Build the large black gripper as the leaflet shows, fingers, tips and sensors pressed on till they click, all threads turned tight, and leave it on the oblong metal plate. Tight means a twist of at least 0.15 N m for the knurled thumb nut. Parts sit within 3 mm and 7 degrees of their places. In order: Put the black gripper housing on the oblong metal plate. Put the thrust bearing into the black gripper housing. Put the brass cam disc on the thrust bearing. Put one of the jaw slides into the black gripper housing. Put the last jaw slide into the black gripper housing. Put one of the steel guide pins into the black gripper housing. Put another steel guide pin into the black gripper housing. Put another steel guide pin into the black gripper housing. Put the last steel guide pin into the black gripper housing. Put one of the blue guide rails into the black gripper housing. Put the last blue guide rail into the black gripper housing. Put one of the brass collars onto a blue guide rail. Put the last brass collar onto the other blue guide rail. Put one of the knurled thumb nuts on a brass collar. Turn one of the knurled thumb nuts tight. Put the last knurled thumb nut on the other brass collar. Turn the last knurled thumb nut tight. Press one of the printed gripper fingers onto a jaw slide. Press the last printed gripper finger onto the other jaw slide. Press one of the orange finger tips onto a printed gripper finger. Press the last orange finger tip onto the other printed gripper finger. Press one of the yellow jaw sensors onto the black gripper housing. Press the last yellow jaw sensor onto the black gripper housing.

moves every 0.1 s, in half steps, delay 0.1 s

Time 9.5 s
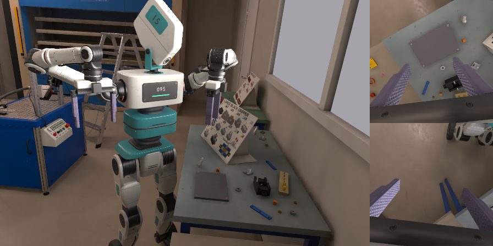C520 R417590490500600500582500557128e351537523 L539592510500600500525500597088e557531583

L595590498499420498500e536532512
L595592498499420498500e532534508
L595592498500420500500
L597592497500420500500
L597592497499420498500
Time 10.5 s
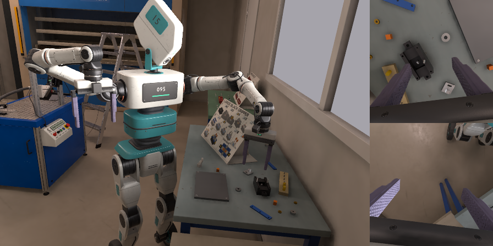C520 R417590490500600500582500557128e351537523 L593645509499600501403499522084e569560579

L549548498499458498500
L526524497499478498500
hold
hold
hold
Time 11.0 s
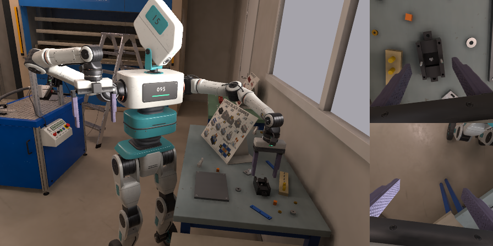C520 R417590490500600500582500557128e351537523 L598650509500600500400500508084e568568576

L501514502
L501532502499502498500
L499548503
L501556502
L500550500
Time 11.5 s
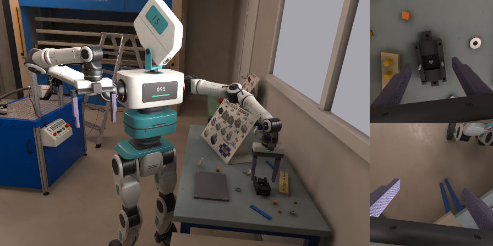C520 R417590490500600500582500557128e351537523 L598659509500600500400500509084e568572576

L499538498
L501520497
hold
hold
L498498501500500500460
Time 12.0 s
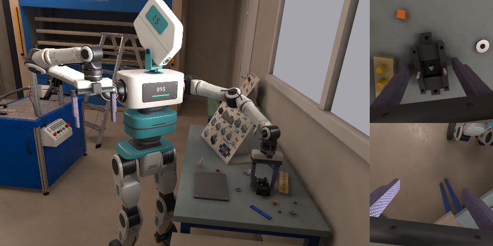C520 R417590490500600500582500557128e351537523 L598664509500600500400500509084e567576574

L501498502500500500460
L501500502500500500460
L500502500500500500460
L500500500500500500460
L500500500500500500490
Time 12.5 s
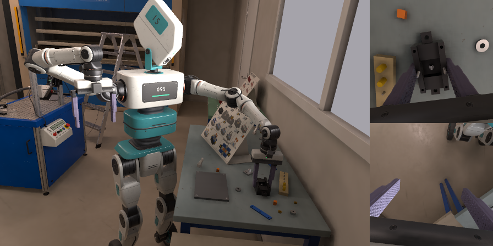C520 R417590490500600500582500557128e351537523 L598664509500600500400500509058e567576575

L500500500500500500490
L500500500500500500490
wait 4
L496480500
L484462500
L452452499
L410454502
L383470503
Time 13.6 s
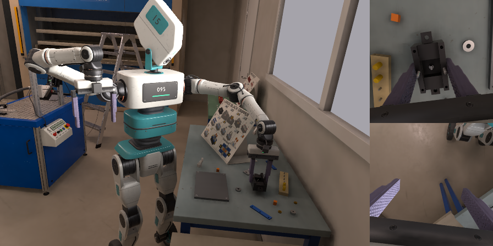C520 R417590490500600500582500557128e351537523 L587656509501600500400501509058e571566580

L369486504e497454506
L363496505e486462492
L363496505e479466482
L369498506e473472476
L379502505e470482471
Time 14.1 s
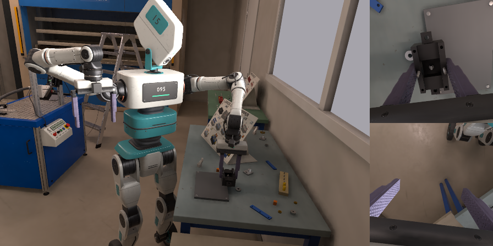C520 R417590490500600500582500557128e351537523 L551655511501600500400501509058e567555577

L419514502e478496476
L462524501e489510483
L489520501e496510493
hold
L499496498
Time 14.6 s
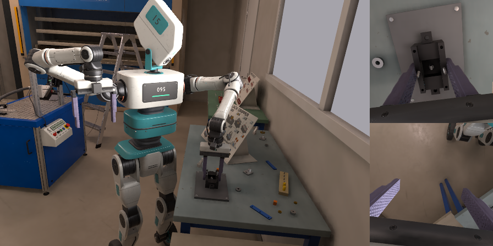C520 R417590490500600500582500557128e351537523 L540659512500600500400500509058e563556573

hold
hold
L500500500
L500502500
L500504500
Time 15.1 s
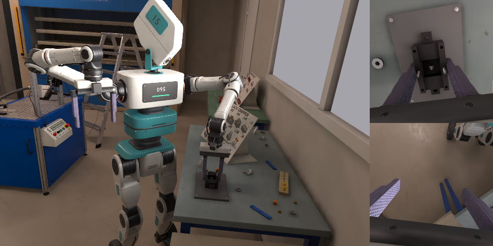C520 R417590490500600500582500557128e351537523 L540660512500600500400500509058e563556573

L500506500
L500506500
L500506500
hold
hold
hold
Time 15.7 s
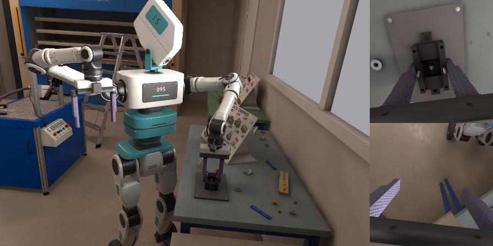C520 R417590490500600500582500557128e351537523 L540661511500600500400500509058e563557573

L501500502
L501500502500500500514
hold
hold
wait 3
L500478500
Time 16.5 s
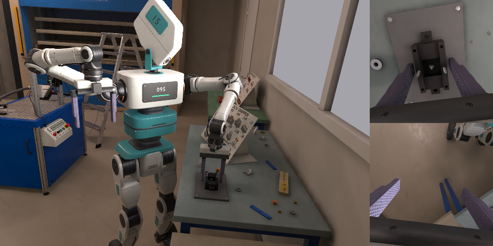C520 R417590490500600500582500557128e351537523 L540661512500600500400500509072e563557573

L500452500
L499426498
L504416500500496500470
L527436494500480500500
L556468490500460500500
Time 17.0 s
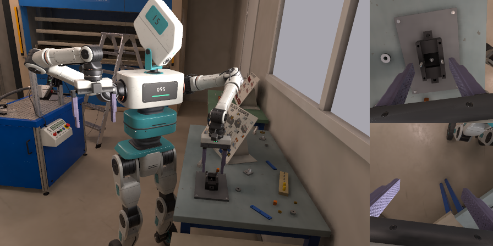C520 R417590490500600500582500557128e351537523 L541645511500600499400500505072e564548577

L586504482501438502500
L605534479501424502500
L606566480500424500500e512560489
L592584484499434498500e507570484
L556578490499458498500e500560484
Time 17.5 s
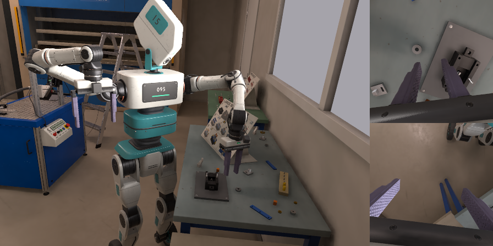C520 R417590490500600500582500557128e351537523 L565653506499600500415500447042e567560576

L522556495499482498500e501544493
L505528497
hold
hold
hold
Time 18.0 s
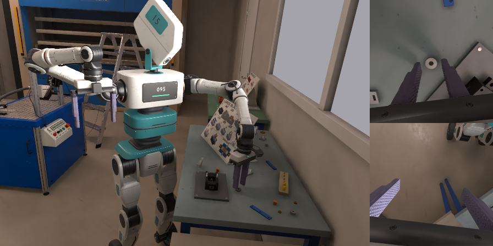C520 R417590490500600500582500557128e351537523 L571663505500600500424500435042e567566575

L500508500
L501516502
L501520502
L500518500
L500512500
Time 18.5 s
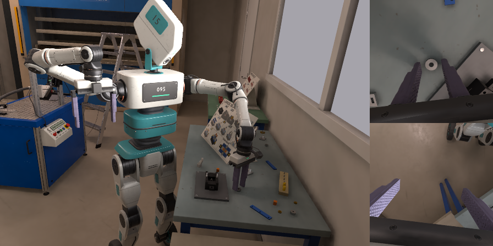C520 R417590490500600500582500557128e351537523 L571667506500600500423500436042e567568574

hold
hold
L500500500500500500460
L500500500500500500460
L500500500500500500460
hold
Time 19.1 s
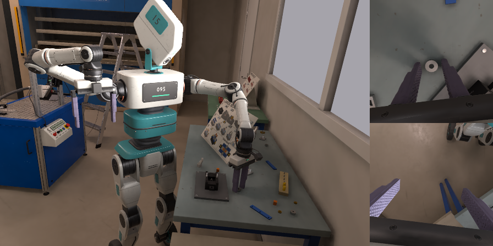C520 R417590490500600500582500557128e351537523 L571667506500600500423500436029e567569574

L499500498500500500471
hold
hold
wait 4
L500480500
L495458503500494500500
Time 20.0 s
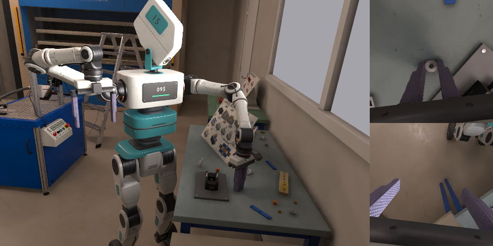C520 R417590490500600500582500557128e351537523 L571667505500600500423500436025e567568574

L470432508500478500500
L441414510500458500500
L416416514502440499500
L400434518503430501500
L400466521501428502500
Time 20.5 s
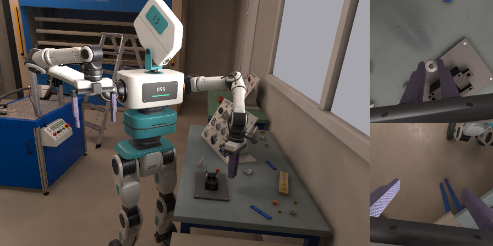C520 R417590490500600500582500557128e351537523 L556647508501600499451500413025e565550577

L411494517501434502500
L440526511501456502500e487502484
L471548505501478502500e501530486
L490552503e505534488
L500542500e502524492
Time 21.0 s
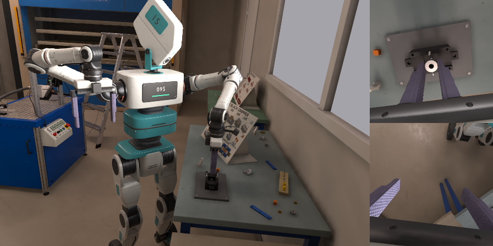C520 R417590490500600500582500557128e351537523 L540653512500600501492501400025e562551574

L502524499e500512496
hold
hold
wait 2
L500502500
L500506500
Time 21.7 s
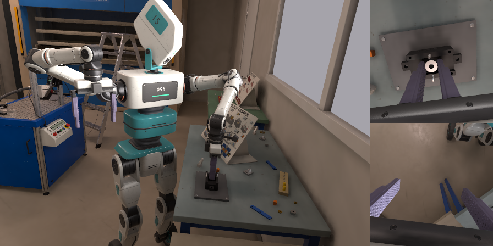C520 R417590490500600500582500557128e351537523 L540656511500600500491500400025e562553573

L500508500
L499506498
L499506498
L500506500
hold
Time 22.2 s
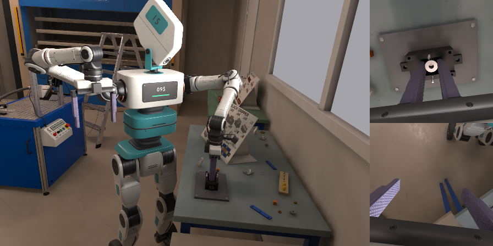C520 R417590490500600500582500557128e351537523 L540658511500600500491500400025e562554573

hold
hold
L500500500500500500510
L500500500500500500507
hold
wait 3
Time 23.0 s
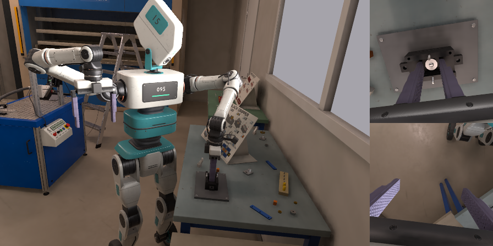C520 R417590490500600500582500557128e351537523 L540658511500600500491500400032e562554573

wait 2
L500480500
L501456502500500500512
L510430506
L524418514500502500500
L554434532499508498500
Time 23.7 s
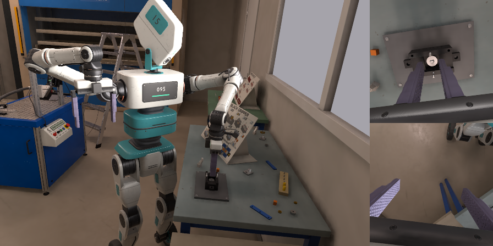C520 R417590490500600500582500557128e351537523 L541646512501600500491500400032e564546578

L585462551501512497500
L603486558501514497500
L610498558501514497500e551520577
L610500558501514497500e547526577
L610500558500512496500e540530576
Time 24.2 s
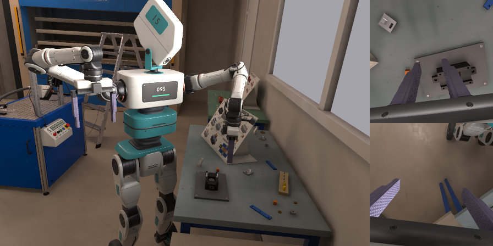C520 R417590490500600500582500557128e351537523 L566639526503600499479500402044e577547599

L608500559500512496500e533532573
L607500562500514496500
L607500565500514496500
L606504567500512496500
L601518572500512496500e513536566
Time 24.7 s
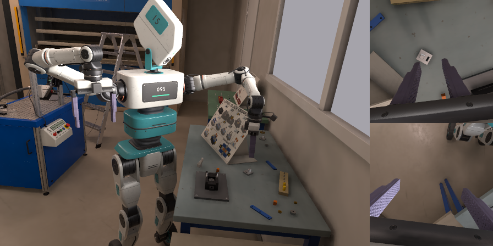C520 R417590490500600500582500557128e351537523 L596639543506600497467499406044e584555619

L597538577500512496500
L594564578500512496500
L586580578500510496500
L566572566498508496500
L542550547498506496500
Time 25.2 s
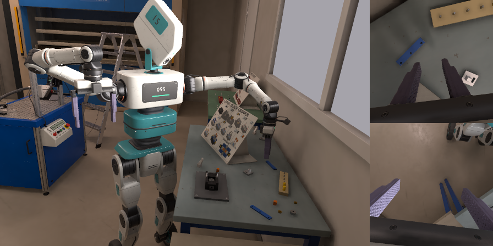C520 R417590490500600500582500557128e351537523 L622654564508600496457500410044e586566632

L521524525
hold
hold
hold
B500500501
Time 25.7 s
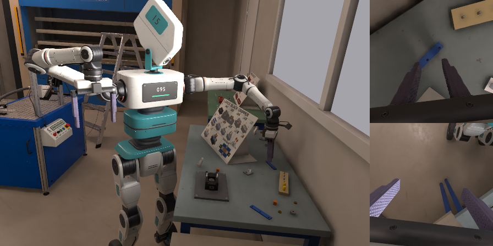C520 R417590490500600500582500557128e351537523 L626659568509599495455500410044e586567634

B502500508
B504500520
R502500499 L503502501 B507500535
B510500548
R504500500 L501502502 B512501558
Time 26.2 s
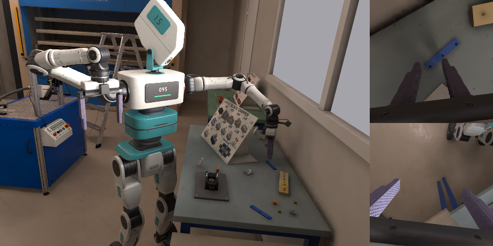C520 R430590485500600500576500565128e361537511 L630659583510599496465500406044e584567645

L501500502 B514501565
B514501570
B514501571
L498500500 B514501570
B514501565
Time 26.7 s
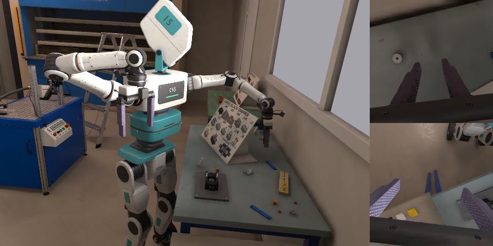C520 R467590478500600500556500583128e393536484 L634659625511599499490500400044e573567672

B512501557
B510500547
L500498498 B507500535
R498500498 B504500520
R498500498 L500500498
